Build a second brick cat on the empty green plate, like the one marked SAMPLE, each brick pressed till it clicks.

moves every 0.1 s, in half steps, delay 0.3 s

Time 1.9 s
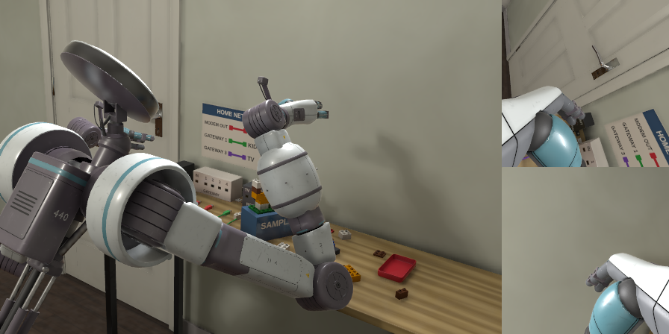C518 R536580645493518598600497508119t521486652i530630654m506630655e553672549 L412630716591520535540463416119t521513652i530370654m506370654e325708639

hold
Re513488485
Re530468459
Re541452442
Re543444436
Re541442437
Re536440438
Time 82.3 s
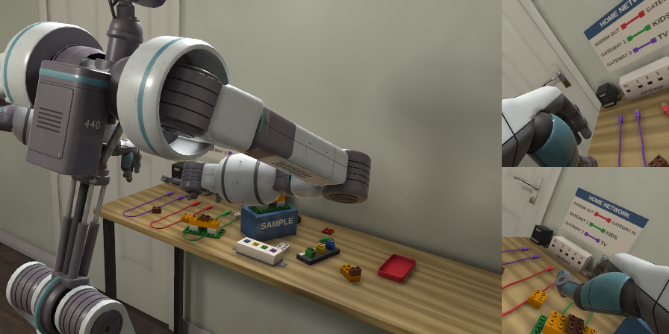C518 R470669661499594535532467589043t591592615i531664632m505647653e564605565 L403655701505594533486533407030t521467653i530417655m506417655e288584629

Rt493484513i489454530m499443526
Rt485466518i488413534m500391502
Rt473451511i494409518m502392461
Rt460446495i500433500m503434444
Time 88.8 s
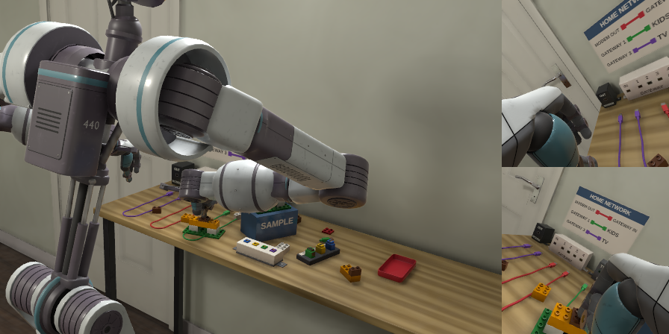C518 R470673660500593536532466588000t530554600i526562654m508555593e562607564 L403655700505594533486533407030t521467653i530417655m506417655e288584629

R503512503
R503500503e503492505
R501490503e503486505
R502478501i500497499e505484506
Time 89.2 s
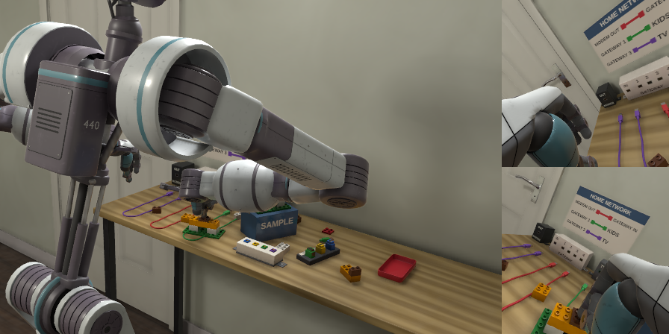C518 R470674660500593536532466588000t530555600i526561654m508555593e562607564 L403655700505594533486533407030t521467653i530417655m506417655e288584629

R501470498i500499500e505484504
R506474495i500501500e509484499
R513472498e513482493
R515480498e513484492
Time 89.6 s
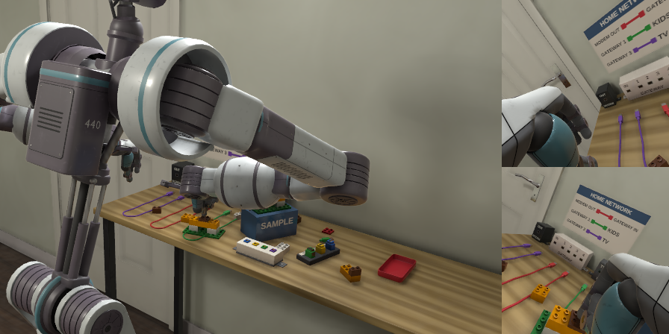C518 R470671661499594535532467589000t530554600i526559653m508555593e563605565 L403655701505594533486533407030t521467653i530417655m506417655e288584629

R510490495i500501500e509492492
R505496497e506496495
R503500499e503498499
hold
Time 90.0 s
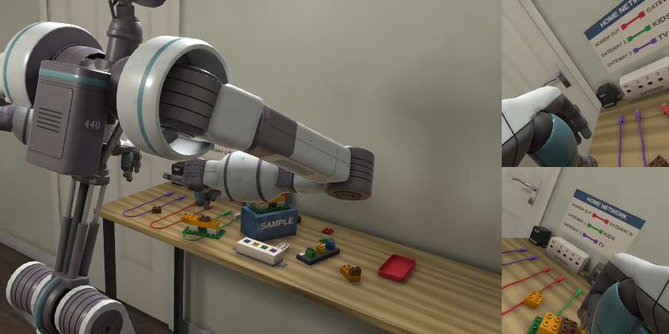C518 R472666660499594534532468589000t530554600i526559653m508555593e566602564 L403655701505594533486533407030t521467653i530417655m506417655e288584629

hold
hold
Re495526482
Re490550465
Re486564456
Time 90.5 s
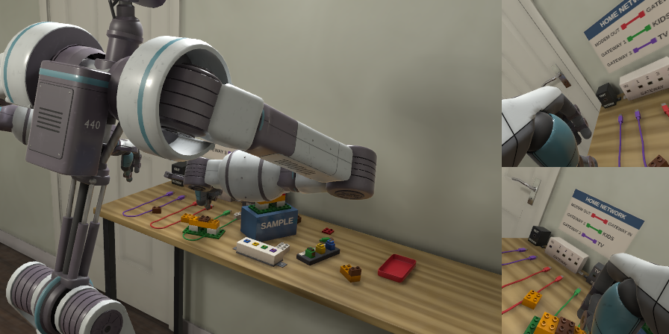C518 R473665660499594534532468589000t530554600i526559653m508555593e566601564 L403655701505594533486533407030t521467653i530417655m506417655e288584629

Re484562457
Re481562459
R500502500e478560457
Re476560457
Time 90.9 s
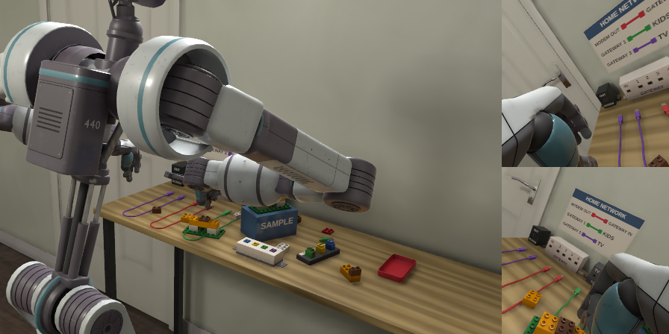C518 R473665660499594534532468589000t530554600i526559653m508555593e565609558 L403655701505594533486533407030t521467653i530417655m506417655e288584629

Re471558458
Re469558459
Re466556460
Re464554461
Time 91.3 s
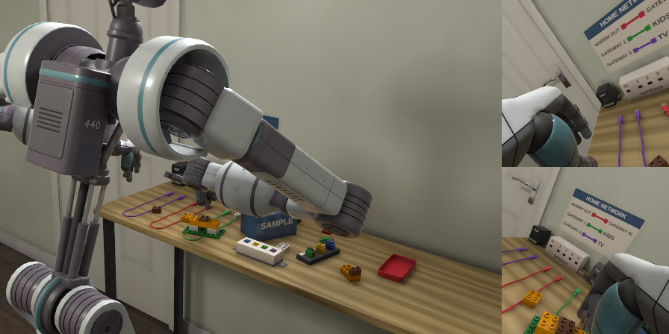C518 R473665660499594534532468589000t530554600i526559653m508555593e560621550 L403655701505594533486533407030t521467653i530417655m506417655e288584629

Re462554461
Re457552462
R498502499e455552463
Re452550464
